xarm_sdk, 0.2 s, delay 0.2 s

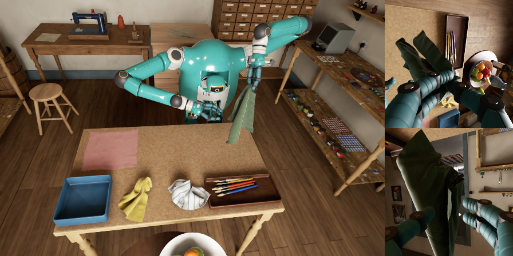R 368 -25 224, 33 93 -18, -94 34 1, 38, tips 0 -28 146, 12 27 147, -12 27 147. L 432 93 440, 47 -10 -88, 88 0 47, 0, tips 0 4 145, 12 -2 146, -12 -3 148. Base. Camera 1262 -337 1000, -71 14 -69, 13 99 7
right.set_servo_cartesian([368.5, -24.5, 224.1, 177.4, 79.8, -112.2])
right.set_gripper_position(255)
right.move_thumb(0.0, -27.8, 145.6)
right.move_index(11.5, 27.1, 146.8)
right.move_middle(-11.5, 27.1, 146.7)
left.set_servo_cartesian([431.5, 93.0, 440.4, 151.6, 5.2, 87.5])
left.set_gripper_position(0)
left.move_thumb(0.0, 4.0, 144.9)
left.move_index(11.5, -2.1, 146.4)
left.move_middle(-11.5, -2.8, 147.7)
base.move(0.0, 0.0, 0.0)

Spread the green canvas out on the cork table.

right.set_servo_cartesian([376.0, 15.0, 226.6, 175.9, 80.0, -114.0])
right.set_gripper_position(247)
right.move_thumb(0.0, -28.0, 145.7)
right.move_index(11.5, 26.3, 146.9)
right.move_middle(-11.5, 26.1, 146.7)
left.set_servo_cartesian([431.6, 93.0, 440.3, 151.6, 5.2, 87.4])
left.move_thumb(0.0, -17.7, 132.1)
left.move_index(11.5, 15.1, 137.1)
left.move_middle(-11.5, 16.7, 137.3)
base.move(-0.1, 0.0, 0.0)
